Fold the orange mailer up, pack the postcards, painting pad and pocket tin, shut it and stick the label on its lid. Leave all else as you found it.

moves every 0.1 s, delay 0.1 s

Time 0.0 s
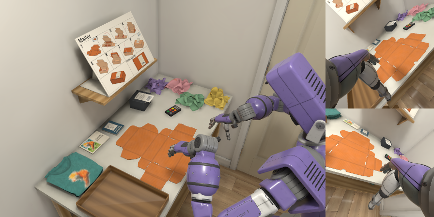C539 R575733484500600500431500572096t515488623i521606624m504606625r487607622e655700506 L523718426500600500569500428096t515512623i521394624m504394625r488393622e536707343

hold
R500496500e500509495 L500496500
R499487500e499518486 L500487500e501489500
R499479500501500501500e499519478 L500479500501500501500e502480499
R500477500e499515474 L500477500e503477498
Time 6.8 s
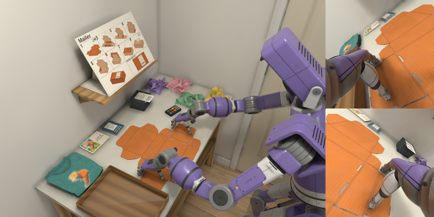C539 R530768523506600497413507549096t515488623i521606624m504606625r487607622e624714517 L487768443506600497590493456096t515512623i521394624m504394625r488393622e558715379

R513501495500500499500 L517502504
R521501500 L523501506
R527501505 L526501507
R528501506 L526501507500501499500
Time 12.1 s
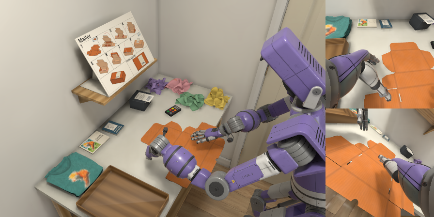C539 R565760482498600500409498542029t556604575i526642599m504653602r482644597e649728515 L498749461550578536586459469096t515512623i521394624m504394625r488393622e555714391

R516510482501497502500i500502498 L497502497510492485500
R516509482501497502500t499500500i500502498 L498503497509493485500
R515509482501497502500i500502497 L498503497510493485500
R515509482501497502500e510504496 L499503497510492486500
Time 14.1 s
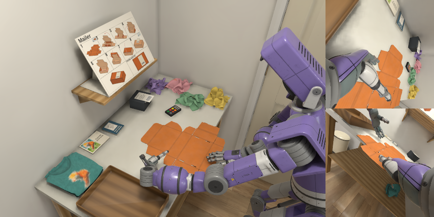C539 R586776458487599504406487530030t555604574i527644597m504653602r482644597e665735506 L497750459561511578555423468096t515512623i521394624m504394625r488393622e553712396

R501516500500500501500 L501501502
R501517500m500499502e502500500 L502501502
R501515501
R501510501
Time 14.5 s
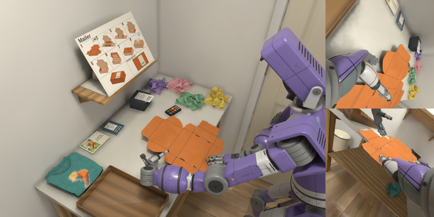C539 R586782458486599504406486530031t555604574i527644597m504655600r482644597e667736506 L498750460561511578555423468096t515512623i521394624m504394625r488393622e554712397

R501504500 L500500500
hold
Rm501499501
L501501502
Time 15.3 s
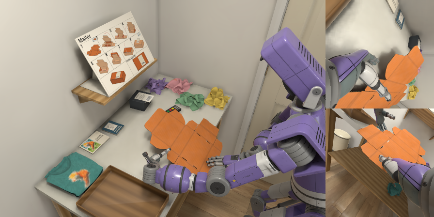C539 R586785459486599504406486530030t555604574i527644597m504653602r482644597e667736506 L500751464560511579556423468096t515512623i521394624m504394625r488393622e557716397

Rm500499501 L517501525
R499498500 L516501524
R498487502 L510500515
R494476505500499499500m500499501
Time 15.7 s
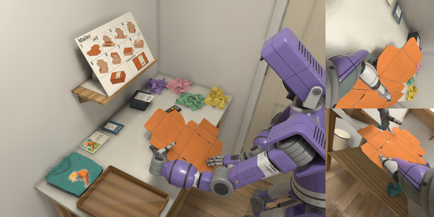C539 R586784459486599504406486530030t555604574i527644597m504653602r482644597e667736506 L507751475560511579556423469096t515512623i521394624m504394625r488393622e562721400

R485475510e486495510
R476480514500499499500m500501499e479494511
R468484518499499498500e475493510
R466488519e475493508
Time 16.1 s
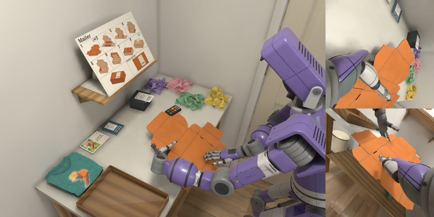C539 R580775463487599504405487529030t555604574i527644597m505653603r482644597e662734509 L508751476560511579556423469096t515512623i521394624m504394625r488393622e563722400

R470495516499500499500
R478505512500500499500
R488515507
R494522504
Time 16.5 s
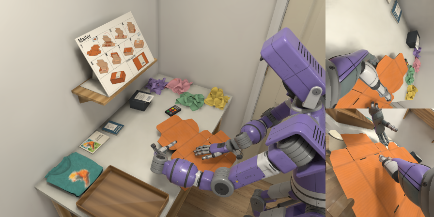C539 R568773469490599503405489529030t555604574i527644597m505653602r482645597e653732511 L508751476560511579556423469096t515512623i521394624m504394625r488393622e563722400

R498527501
R499527501r500499501 L500500500500500501500
R500521501m500496505r500499502 L501499498502505506500
R502516501m500494508r501496506 L503498496503510510500i500503501
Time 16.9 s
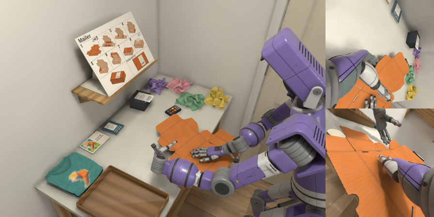C539 R566781470486599504405485529034t555604574i527647593m504659595r482648593e655733509 L508751476559512580557424469096t515512623i521392623m504394625r488393622e563722400

Ri500496505m501492510r501495507 L503497495504513513500i500504502
Rm501491511r501496506 L503497495504513514500i500505502
Ri500495507m501490512r501495507 L504497494503513514500
Ri500494507m501489514 L504497494503513513500i500505502
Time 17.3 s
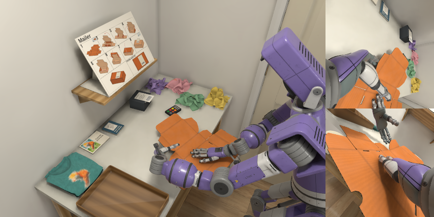C539 R566782470482598505406482529035t555604574i527647592m504659594r482649592e656733509 L510750473569519570563436456096t515512623i521393624m504394625r488393622e561720400

Ri500492509m501488515r500494507 L504497494504513513500
Ri500492509m501487515 L504498494504513514500
Rm501486515r501494507 L504499494504513514500
Ri500492508m501486515r501493507 L505501494503513513500i500499500
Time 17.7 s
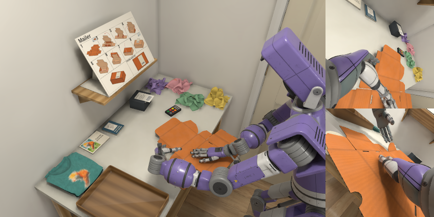C539 R565781470482598506406481529033t555604574i527646594m504658596r482648594e656733509 L513749470576531558564452441096t515512623i521397625m504394625r488393622e560719399

Ri499492509m501487514r501492508 L505502493503512513500i500497499
Rm501486514r501492508 L505501493504512513500
Rm501486515r501493508 L505501493504513513500
Ri500492509r501493508 L504501493503513514500
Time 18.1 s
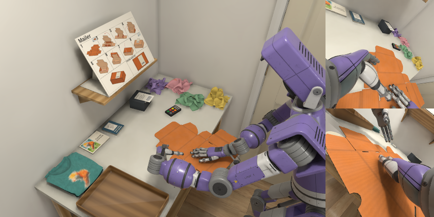C539 R565781470481598506406481528032t555604574i527645595m504656598r482646595e656733509 L515750467578543545560468427096t515512623i521395625m504394625r488393622e559719397

L503502494503513514500
Ri499491509m501485516r501492508 L504503494504513513500
Rm501484516r501492509 L503503495504513513500
Rm501483517 L502505496503512513500
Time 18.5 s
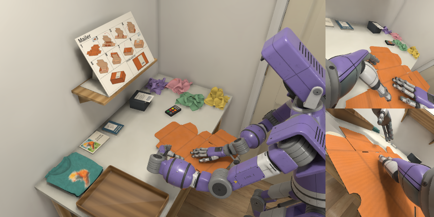C539 R565781470481598506406480528032t555604574i527644596m504656599r482646596e656733509 L517751464575557533550483415096t515512623i521394624m504394625r488393622e559718396

L502505496503512514500
Rm501482517 L502505496504513514500
L502505496504513513500
L502505497503513513500
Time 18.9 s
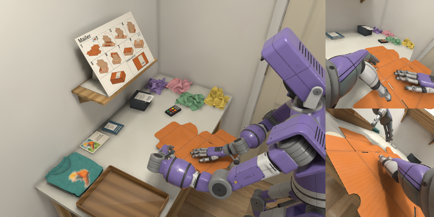C539 R565781470481598506406480528031t555604574i527643597m504655600r482645598e656733509 L518753461567570524536497407096t515512623i521394624m504394625r488393622e559718395

Rm501481517 L502505497503513514500
L502505497503513514500
L501504497504512513500
Rm502481517 L501504498504512513500
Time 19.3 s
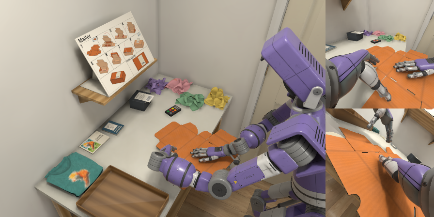C539 R565781470481598506406480528030t555604574i527643597m504655600r482645598e656733509 L519756459556582515517507402096t515512623i521394624m504394625r488393622e559718395

L501504499503513513500
Rm502480518 L501504500503513513500
L501504500504513513500
Rr501494506 L502504499504512513500
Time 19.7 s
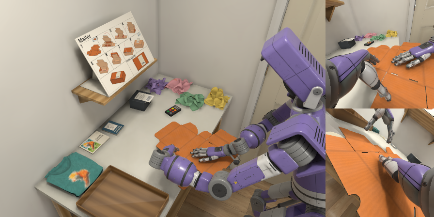C539 R565781470481598506406480528030t555604574i527643597m504654600r482644598e656733509 L519757458541590511497513401096t515512623i521394624m504394625r488393622e559718394

L502503499503512514500
L502504500503513514500
Rm501479519 L501504501504513513500
Ri499494507 L501504501504512513500
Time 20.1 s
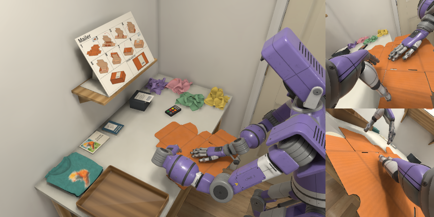C539 R565781470481598506406480528030t555604574i527643597m504654601r482644598e656733509 L520759458524597510475516404096t515512623i521394624m504394625r488393622e560720392

L503504500503511512500
L505506499502510511500
Ri499494506m502478519r502495505 L509510497502506506500
Ri499495506 L513514495501503502500
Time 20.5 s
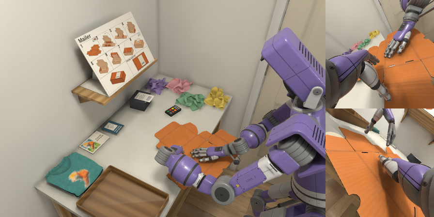C539 R565781470481598506406480528030t555604574i527643598m504654601r482644598e656733509 L521761458508599512457514411096t515512623i521394624m504394625r488393622e562721390

L509510496
Ri499494507m502477520
Ri499495505
Ri499490509
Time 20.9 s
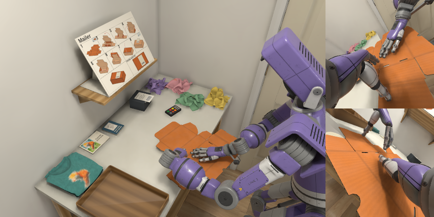C539 R565781470481598506406480528030t555604574i527643598m504654601r483644598e656733509 L525764456506599513455514412096t515512623i521394624m504394625r488393622e565723387

Ri499495504
Ri499496503
Ri500497502r501496504 L498501501
Ri500497502r501497504 L498502501
Ri500497501
Rr501497503
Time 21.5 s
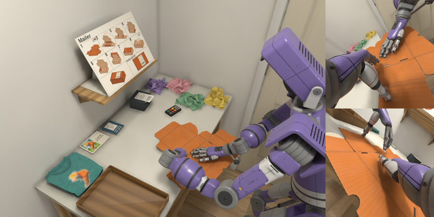C539 R565780470480598506406479528029t555604574i527642599m504653602r483644599e656733509 L524765457507599512455514412096t515512623i521394624m504394625r488393622e565723387

Ri499496501r501497503
Ri499496503
Ri499497502m501476520 L494496502500498500500
Ri499497503 L485488506499496499500
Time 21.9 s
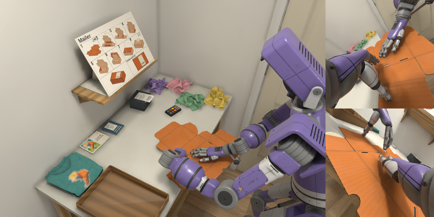C539 R565781470481598506406480529030t555604574i527642597m505654601r483645598e656733509 L524765457507599512455514412096t515512623i521394624m504394625r488393622e565723387

Ri499498502 L477485506499493497500
Ri499497504m501475521 L473489503498490495500
Ri500498503 L473497493498488497500
Ri500497504m501474521r500497503 L472502481500488502500
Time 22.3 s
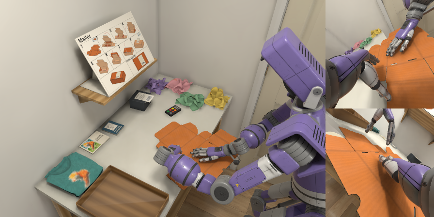C539 R565781470481598506406480528030t555604574i526642596m504655600r483645598e656733509 L517760458509599512464514408096t515512623i521394624m504394625r488393622e560719391

L473505469501491505500
R505515499 L473507461501493504500
R505506500e491496505 L485507459499497503500
R505492500m501474521e489494508 L507506464497502502500
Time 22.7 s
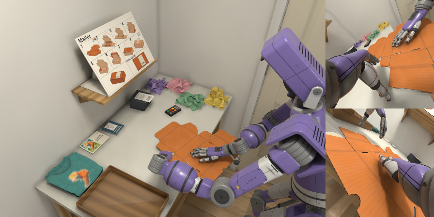C539 R565781470481598506406480528030t555604574i527642597m504654601r482645597e656733509 L505761447504599513477514404096t515512623i521394624m504394625r488393622e559718385

R511483498497500492500i500497504m501474521 L524504475495505502500
R521483493498500496500i500501500m500476517r500501499 L534503490494507501500
R534491488500500500500i500503498m500481512r500502498 L536503507494507501500
R544501484501500503500i500504496m500492505r500502497e533504498 L534504520495505501500
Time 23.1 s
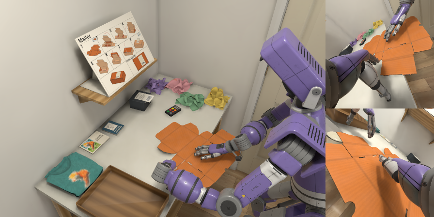C539 R569774469485599504406484529019t555604574i526640600m505635618r483642600e656732512 L512763436502600507471507404096t515512623i521394624m504394625r488393622e564720375

R548508481502500505500m500500501e537504495 L531505529496504501500
R547510478502501506500m500505497r500501499e537504491 L530505535497505500500
R539510476502501507500m499516489e530505486 L527505539499506500500
R530511474502502506500m499518487 L525505545500506500500
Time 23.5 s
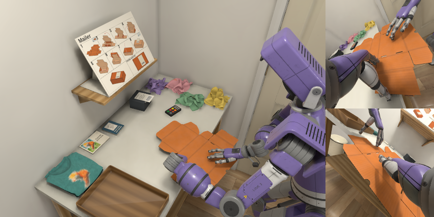C539 R586775462477597507407476529018t555604574i527644597m505630621r483644597e670734509 L526764446500600501465501406096t515512623i521394624m504394625r488393622e568724377

R523512474502502505500m499514489 L523505546501506500500
R521512475502502505500m500509491 L522505545501506499500
R516515481501502505500m500506493 L517507534501504499500
R509519487501502503500 L510508520
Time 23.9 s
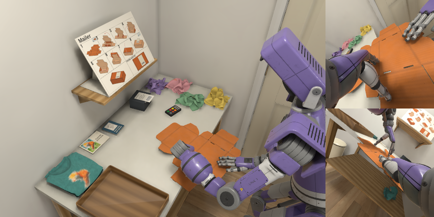C539 R597780452469594511410467530028t555604574i527644597m504649607r483645597e678737501 L536766465501600501456501410096t515512623i521394624m504394625r488393622e569727389

R502522494501502502500e497503491 L504510507
R500523496501502502500m500501499e495503492 L502510502
R500519497 L502511500m499498500
R500511498 L501512500
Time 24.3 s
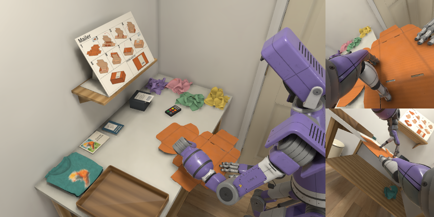C539 R599788448465593514413462532031t555604574i526644596m504655599r482646596e679738496 L538768471501600503455503411096t515513623i521394624m505396625r488393622e570727393

R500505500499500499500m502497504r500498503 Lm499496501
R500503500i501499502m502496505 Lt500496501m498495501
Rm502495506r501496505 Lm498494501
Ri500498502m502494507 Lt500495502m498493501
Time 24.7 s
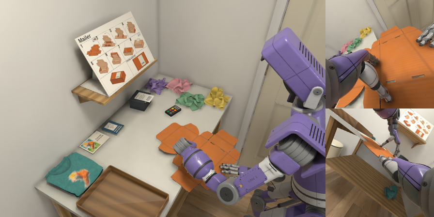C539 R599790448463592514414460533032t555604574i527645595m503657597r482648594e679738495 L538768471501600504455504411096t515515622i521394624m505397624r488393622e570728393

Ri500496504m502494507r501495506 Lm498493501
Ri500497502m502494507r501496505 Lt500494502m497492501
Ri500499500m502494508 Lt499494502m497491501
R500502501m502493508r501495505 Lt499493502
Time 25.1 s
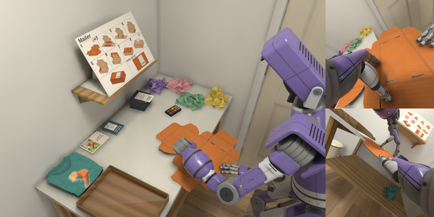C539 R599790447463592514414460533030t555604574i527642598m504656599r482646596e679739495 L538768471501600504455504411096t515515622i521394624m505397625r488393622e570728393

R500496501 Lm497492500
R500489501m502495506r500496504 Lt499493502
R500485501i500501500m502494507
R500484501m501494506 Lt500493502
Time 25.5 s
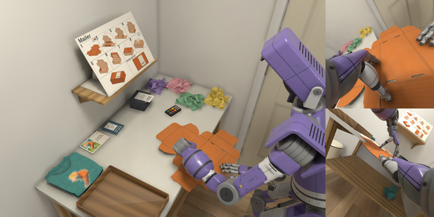C539 R599787447463592514414460533029t555604574i527642597m505654602r483644598e679738495 L538768471501600504455504411096t515514622i521394624m504392625r488393622e570728393

R499484501m501495505 Lt500493502m499497500
R499484501r500501499e498499503
R499489501m499502497r500503497 Lt500492502m499498500
Rm499504495 Lm499499501
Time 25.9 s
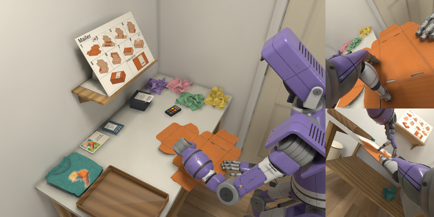C539 R599780447464592513414462533027t555604574i527643597m506648607r483642600e680738496 L538769471501600503455503411096t515513623i521394624m503391625r488393622e570728393

Rm499504495
Lm499500501
Lt500492502
Rm500501500 Lt500491502m499501501
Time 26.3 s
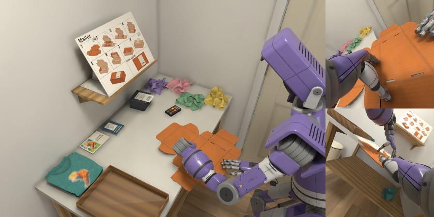C539 R599779448465593513414462533029t555604574i527643597m505653602r482645598e679738496 L538769471501600503455503411096t515513622i521394624m504391625r488393622e570728393

R499500501
Lt500490503m499502501
Lm500502501
R499501501 Lt500491502m500503501
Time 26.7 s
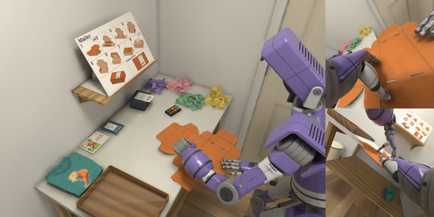C539 R599779448465593513414462533030t555604574i527643597m505654602r482645598e679738496 L538769471501600503455503411096t515513622i521394624m503391625r488393622e570728393

Lt500492502
Lm500503501
L501509499t499493502m500504501
L501507499t499493501
L498506500498499500500t499494501m500504501
L492506503498496500500m500505501
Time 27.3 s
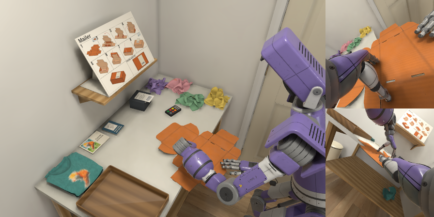C539 R599780448465593513414462533030t555604574i527643597m505654602r482645598e679738497 L538769471501600503455503411096t515513622i521394624m504392625r488393622e570728393

L486507506498493500500
L482507507499492500500
R497499503500500498500 L483507506499493500500t497496501m497505502
R492497508499499496500 L486507504499494500500
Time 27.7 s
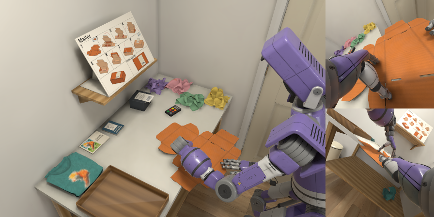C539 R599779448465593513413462533030t555604574i527643597m505654602r482645598e679738497 L533769474501600502463503407096t519511623i521394624m506393625r488393622e568727396

R488495512498498495500 L488507503499495500500t495496501m497504502
R487494514498498495500 L489507503499495500500t495497500
R488495514498498494500 L490507503499495500500m497504501
R488495514498498494500 L490507502499495500500t496497500m496504501
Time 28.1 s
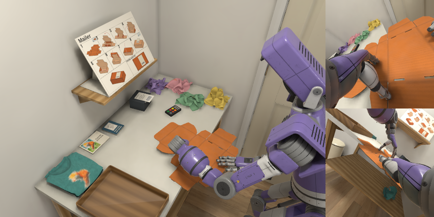C539 R595777453471595511410469532030t555604574i527643597m505654602r482645598e677737500 L529769476501600503469503405096t515511623i521394624m505393625r488393622e567725399

R487494514498498494500 L490507502499495500500
R487494514498498494500e487496514 L490507503499496501500
R490496511498499495500 L492507502499497501500
R494498506 L495507500499498500500
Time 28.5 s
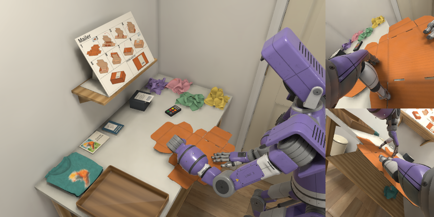C539 R590775458479598507407478530030t555604574i527643597m505654602r482645598e673736505 L526769477500600503475503403096t514510623i521394624m503393625r488393622e566725400

hold
Lt498497500m499504501
hold
Lt499497501
hold
Lt499497501
hold
